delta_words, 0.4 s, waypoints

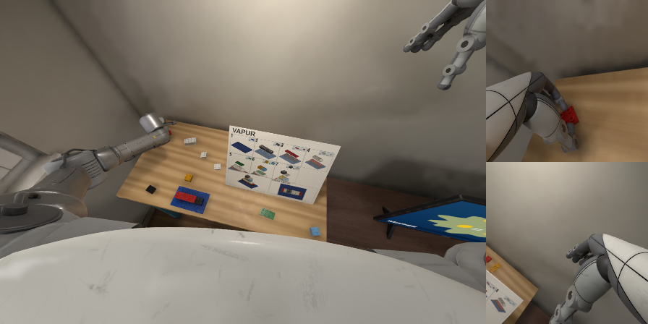R 360 190 325, 1 100 -1, 10 1 100, 104, tips 9 -10 133, 25 112 135, 7 113 135, -11 113 131. L -437 761 604, 0 100 0, 43 0 -90, 14, tips 16 -29 121, 18 -71 123, 7 -47 75, -11 -44 67. Base. Head 6 60. Camera 764, 0 88 48, 100 0 0

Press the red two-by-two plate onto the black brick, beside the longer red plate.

R right 0 L up 3 near 1 tipaway 0 close 14t500496499i500503499m500500499r500499499 B500500500
